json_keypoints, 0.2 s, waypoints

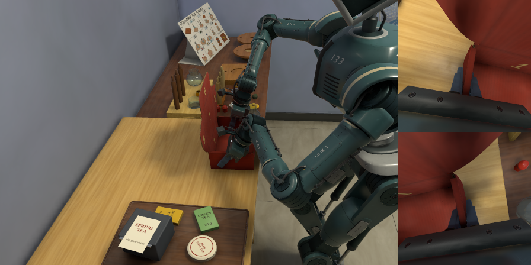R 433 -213 29, 34 -4 -94, -10 -99 0, 9. L 468 15 30, 57 -7 -82, -11 -99 1, 9. Base. Camera 404 1023 878, 11 -81 -57, -99 -6 -10
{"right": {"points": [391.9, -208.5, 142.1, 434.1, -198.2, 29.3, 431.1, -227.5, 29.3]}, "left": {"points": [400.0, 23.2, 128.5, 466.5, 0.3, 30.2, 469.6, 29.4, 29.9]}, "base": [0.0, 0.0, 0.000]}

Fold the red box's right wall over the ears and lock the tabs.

{"right": {"points": [386.2, -208.4, 134.4, 436.7, -202.4, 25.2, 434.8, -222.3, 25.1]}, "left": {"points": [399.9, 23.8, 117.3, 468.1, 1.2, 20.2, 470.9, 28.6, 19.7]}, "base": [-0.7, 0.1, 0.000]}
